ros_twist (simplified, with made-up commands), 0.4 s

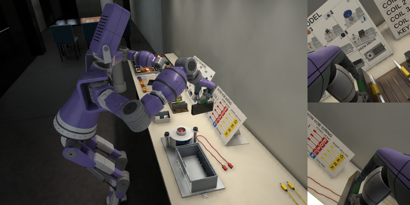R 541 -320 368, 0 0 -100, 99 15 0, 13, tips 15 25 124, 15 61 126, 7 45 62, -10 43 55. L 574 325 143, 0 0 -100, -100 1 0, 13, tips 15 -24 124, 16 -60 125, 6 -44 66, -10 -42 58. Base. Camera 167 -1164 883, 14 86 -49, 98 -19 -6

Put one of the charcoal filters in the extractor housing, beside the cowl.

right_twist: {linear: {x: 0.000, y: 0.000, z: 0.000}, angular: {x: 0.00, y: 0.00, z: 0.00}}
right_gripper: {position: 0.000}
right_thumb: {thumb_x: 0.000, thumb_y: 0.000, thumb_z: 0.000}
right_index: {index_x: 0.000, index_y: 0.000, index_z: 0.000}
right_middle: {middle_x: 0.000, middle_y: 0.000, middle_z: 0.000}
right_ring: {ring_x: 0.000, ring_y: 0.000, ring_z: 0.000}
left_twist: {linear: {x: -0.045, y: -0.198, z: 0.097}, angular: {x: -0.01, y: 0.01, z: 0.00}}
left_gripper: {position: 0.000}
left_thumb: {thumb_x: 0.000, thumb_y: 0.000, thumb_z: 0.000}
left_index: {index_x: 0.000, index_y: 0.000, index_z: 0.000}
left_middle: {middle_x: 0.000, middle_y: 0.000, middle_z: -0.006}
left_ring: {ring_x: 0.000, ring_y: -0.002, ring_z: -0.004}
cmd_vel: {linear: {x: 0.000, y: 0.000}, angular: {z: 0.000}}
